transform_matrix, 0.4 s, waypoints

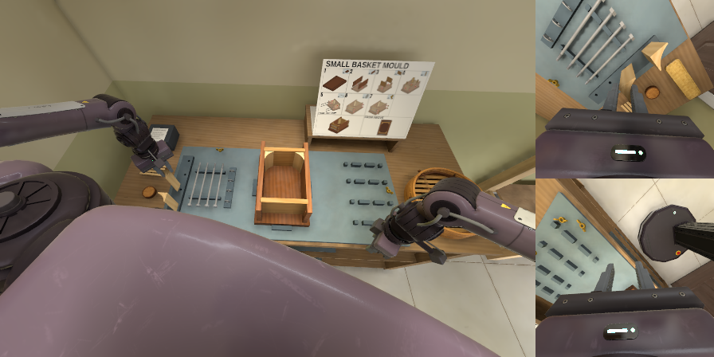R 364 -205 204, -1 -1 -100, -97 26 0, 38. L 313 533 186, 1 0 -100, -90 43 -1, 21. Base. Head 25 60. Camera 116 30 823, 44 20 -87, 42 -91 0
right matrix: -0.260 -0.966 -0.006 0.364 -0.966 0.260 -0.010 -0.205 0.012 0.003 -1.000 0.204; gripper: 0.038
left matrix: -0.429 -0.903 0.010 0.313 -0.903 0.429 -0.004 0.533 0.000 -0.011 -1.000 0.186; gripper: 0.021
base: 0.000 0.000 0.000
head: 0.429 1.055

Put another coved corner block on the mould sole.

right matrix: -0.261 -0.965 0.001 0.363 -0.965 0.261 -0.004 -0.206 0.004 -0.002 -1.000 0.204
left matrix: -0.664 -0.734 0.146 0.322 -0.745 0.666 -0.037 0.484 -0.070 -0.133 -0.989 0.270; gripper: 0.000
head: 0.427 1.056
